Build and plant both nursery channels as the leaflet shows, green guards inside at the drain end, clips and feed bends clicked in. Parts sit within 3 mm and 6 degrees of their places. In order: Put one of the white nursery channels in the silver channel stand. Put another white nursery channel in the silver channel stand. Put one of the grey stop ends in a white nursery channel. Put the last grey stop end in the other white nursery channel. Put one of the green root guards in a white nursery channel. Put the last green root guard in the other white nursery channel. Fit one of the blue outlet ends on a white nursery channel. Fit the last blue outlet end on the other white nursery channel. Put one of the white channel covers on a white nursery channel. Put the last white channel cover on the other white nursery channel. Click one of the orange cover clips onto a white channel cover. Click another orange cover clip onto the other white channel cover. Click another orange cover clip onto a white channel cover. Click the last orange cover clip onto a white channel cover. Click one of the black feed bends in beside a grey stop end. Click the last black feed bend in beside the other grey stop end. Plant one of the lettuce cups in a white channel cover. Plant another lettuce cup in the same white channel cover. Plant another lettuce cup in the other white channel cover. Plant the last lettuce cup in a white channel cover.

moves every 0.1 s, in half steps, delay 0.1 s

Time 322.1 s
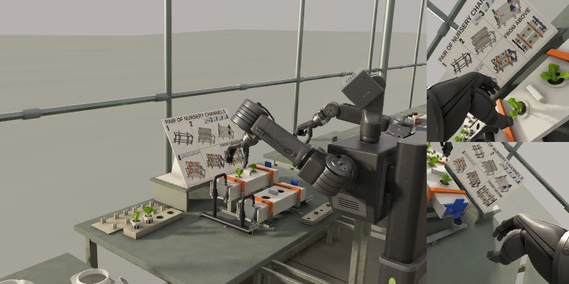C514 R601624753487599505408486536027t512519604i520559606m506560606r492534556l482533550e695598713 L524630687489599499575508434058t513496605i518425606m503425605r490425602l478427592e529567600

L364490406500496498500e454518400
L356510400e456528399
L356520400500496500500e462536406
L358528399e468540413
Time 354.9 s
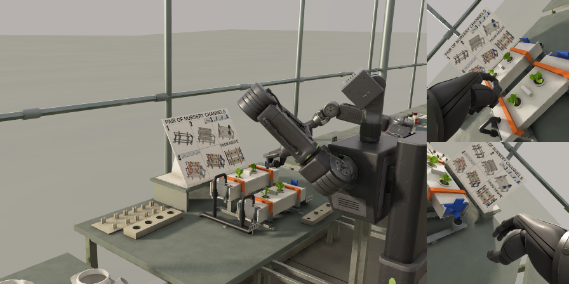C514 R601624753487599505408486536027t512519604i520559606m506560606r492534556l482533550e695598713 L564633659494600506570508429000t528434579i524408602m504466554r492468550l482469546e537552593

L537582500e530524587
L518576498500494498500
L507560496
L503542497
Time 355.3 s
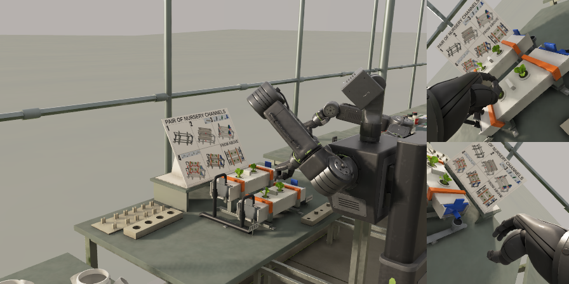C514 R601624753487599505408486536027t512519604i520559606m506560606r492534556l482533550e695598713 L569645659495600504573507432000t528434579i524408602m504466554r492468550l482469546e541555604

L501536496
L500536498
L500540498
L500540498
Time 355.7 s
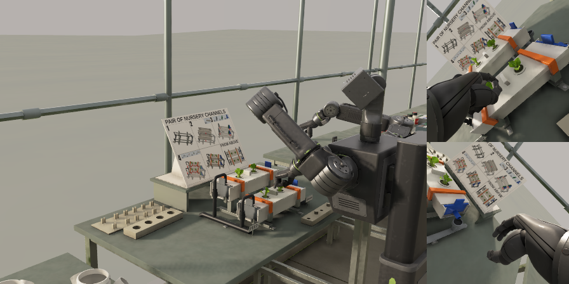C514 R601624753487599505408486536027t512519604i520559606m506560606r492534556l482533550e695598713 L569652659495600504573507432000t528434579i524408602m504466554r492468550l482469546e541559609

L502534498
L501524496
hold
hold
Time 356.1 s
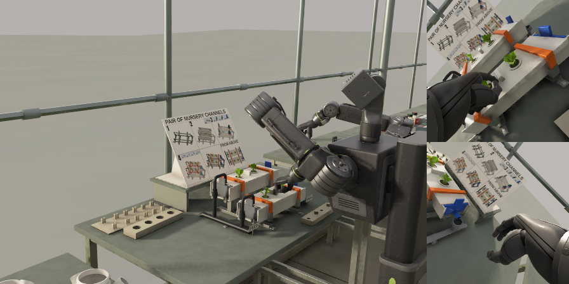C514 R601624753487599505408486536027t512519604i520559606m506560606r492534556l482533550e695598713 L569657659495600504573507432000t528434579i524408602m504466554r492468550l482469546e541564613

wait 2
L498500502e504496501
L497500505
L497498507
L501498506
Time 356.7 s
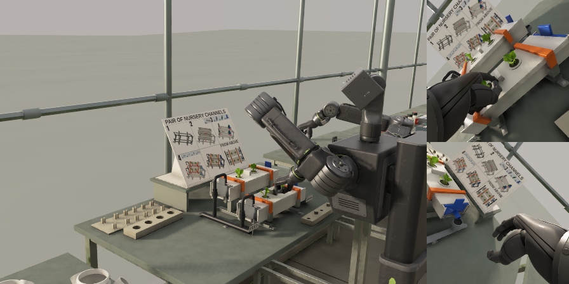C514 R601624753487599505408486536027t512519604i520559606m506560606r492534556l482533550e695598713 L569658660495600504573507432000t528434579i524408602m504466554r492468550l482469546e541564613

hold
L502500502
hold
L502500500i500501501
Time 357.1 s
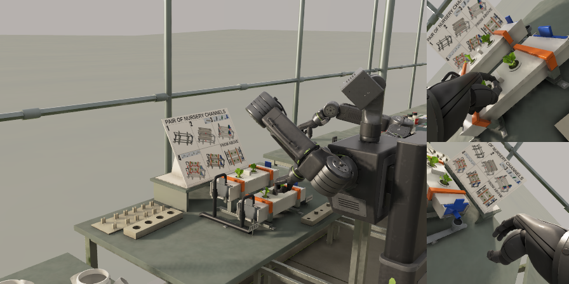C514 R601624753487599505408486536027t512519604i520559606m506560606r492534556l482533550e695598713 L569658661495600504573507432000t528434579i524408602m504466554r492468550l482469546e541564614

L502498500
Li501500500
Li501500500
hold
hold
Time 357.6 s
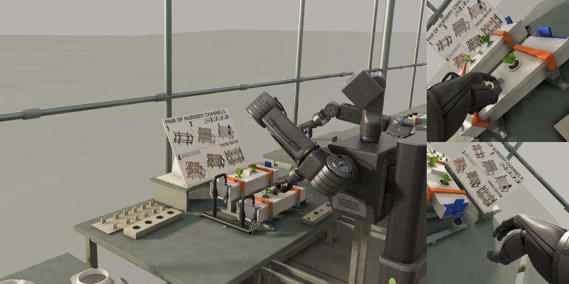C514 R601624753487599505408486536027t512519604i520559606m506560606r492534556l482533550e695598713 L569657661495600504573507432000t528434579i524408602m504466554r492468550l482469546e542564614

L501494494
L500484492i501499500
L500464490
L500442492
L496422493i499501500e500450447
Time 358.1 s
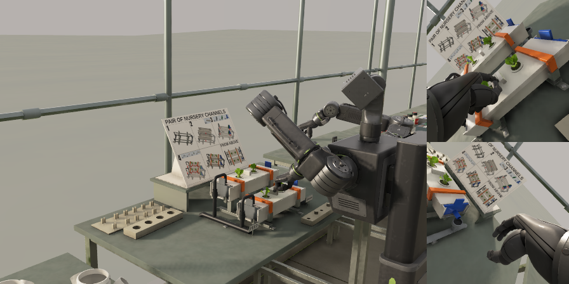C514 R601624753487599505408486536027t512519604i520559606m506560606r492534556l482533550e695598713 L569654660495600504573507432000t528434579i525407602m504466554r492468550l482469546e541562612

L488408491500502500500e498444429
L457402475500504500500
L422402456502506502500
L387418438502510502500
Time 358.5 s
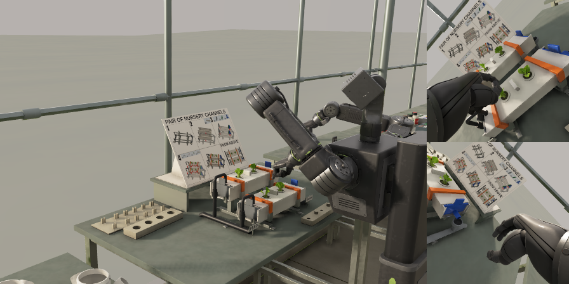C514 R601624753487599504408486536027t512519604i520559606m506560606r492534556l482533550e695598713 L565639658495600505572507431000t528434579i524408602m504466554r492468550l482469546e540554601

L364436425502514502500e432518302
L352458419502518502500e428564295
L350472417503518503500e431608296
L347484416503518503500e442648308
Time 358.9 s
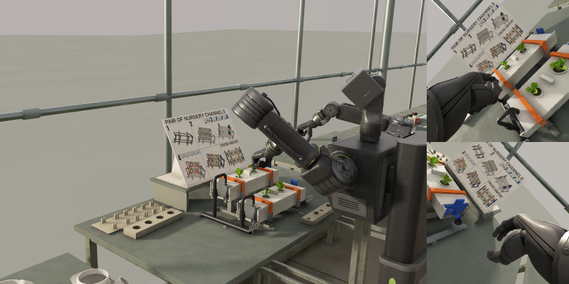C514 R601624753487599505408486536027t512519604i520559606m506560606r492534556l482533550e695598713 L543628647495600507566508425000t528434579i524408602m504466554r492468550l482469546e528555568

L343490415503518505500e468656325
L341494413503518505500e496646349
L342492411501518506500e517620377
L345492413501516504500
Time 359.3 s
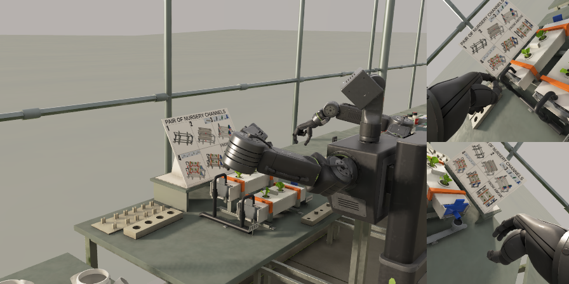C514 R601624752487599505408486536027t512519604i520559606m506560606r492534556l482533550e695598713 L516626633495599510557511419000t528434579i524408602m504466554r492468550l482469546e521580537

L347490416503516503500
L357492422503514503500
L371492431503512503500
L394494442501508504500
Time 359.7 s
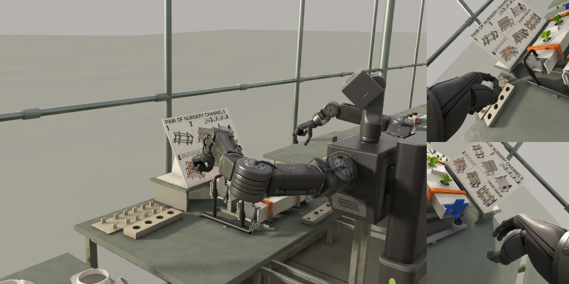C514 R601624752487599505408486536027t512519604i520559606m506560606r492534556l482533550e695598713 L491625620495599512549513414000t528434579i524408602m504466554r492468550l482469546e525594524

L416494454
L441494468
L463494480
L481496490
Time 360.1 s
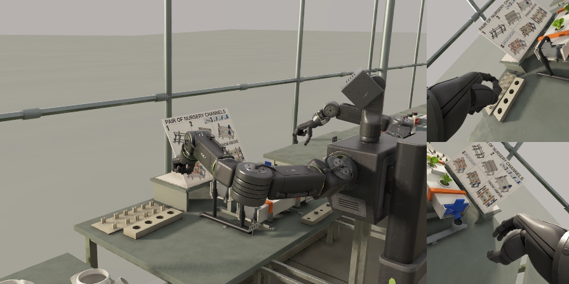C514 R601624752487599505408486536027t512519604i520559606m506560606r492534556l482533550e695598713 L477625612494599512547514413000t528434579i524408602m504466554r492468550l482469546e526596522

hold
hold
hold
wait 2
Lt500502502
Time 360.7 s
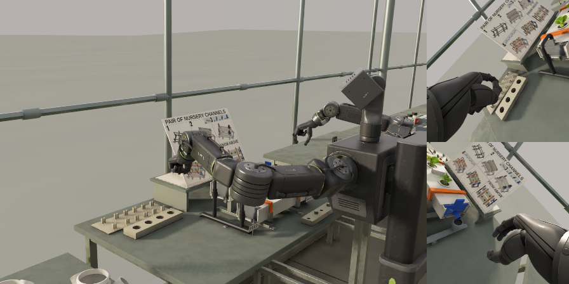C514 R601624752487599505408486536027t512519604i520559606m506560606r492534556l482533550e695598713 L475624612494599512547514413000t528434579i524408602m504466554r492468550l482469546e526596522

Lt499514514i498500501m500501510r500501503
Lt495537525i496501502m500492534r500502522l501503511
Lt490559523i495503502m500465548r498477548l500495533
L502498498t488561510m499446538r498446547l496467543
Lt489542499m499453516r498446527l495440525
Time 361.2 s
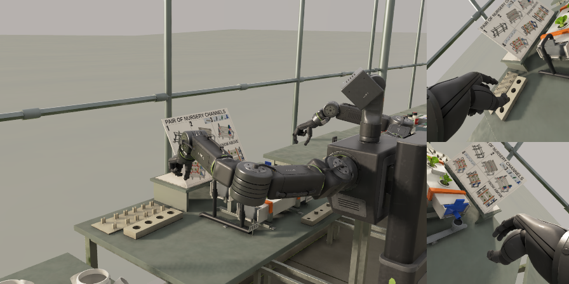C514 R601624752487599505408486536027t512519604i520559606m506560606r492534556l482533550e695598713 L475624612494599512547514413022t523468604i520409604m504458589r491469576l481473561e526596522

Li499500500r500466505l496451506
Li499500500m500491499r500485498l497477496
Lt499503499r500492499l500494498
Ll500497498
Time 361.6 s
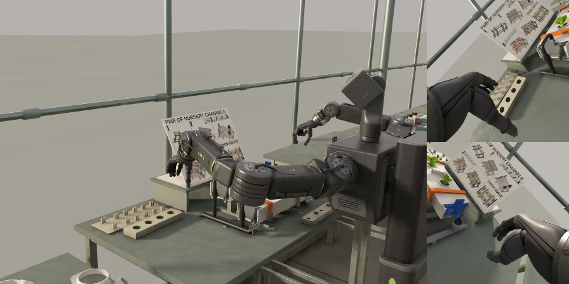C514 R601624752487599505408486536027t512519604i520559606m506560606r492534556l482533550e695598713 L475624612494599512547514413081t513509604i518411604m503412605r490414603l477415588e526596522

hold
hold
hold
hold
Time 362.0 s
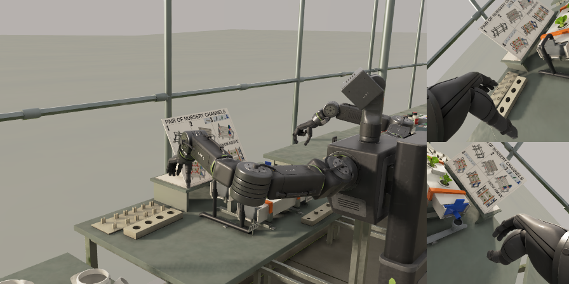C514 R601624752487599505408486536027t512519604i520559606m506560606r492534556l482533550e695598713 L475624612494599512547514413081t513511603i518411604m503411605r489410603l477415587e526596522

hold
hold
hold
hold
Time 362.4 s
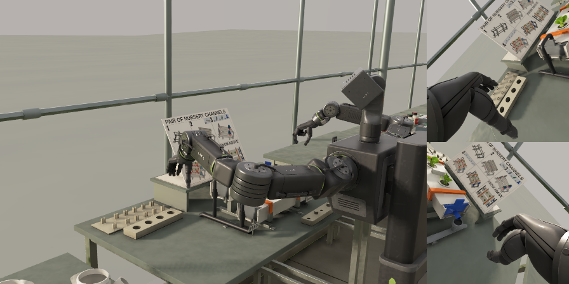C514 R601624752487599505408486536027t512519604i520559606m506560606r492534556l482533550e695598713 L475624612494599512547514413081t513511603i518411604m503411605r489410603l477415587e526596522

done
